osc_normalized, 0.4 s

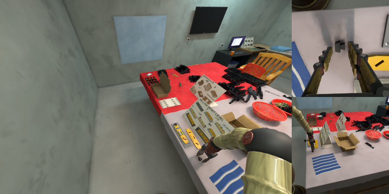R 538 -25 33, -1 0 -100, 67 74 -1, 42. Base. Camera 50 235 974, 64 39 -66, 52 -85 0

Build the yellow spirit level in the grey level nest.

[0.001, 0.001, 0.002, 0.000, 0.000, 0.000, 0.71, 0.000, 0.000, 0.000]
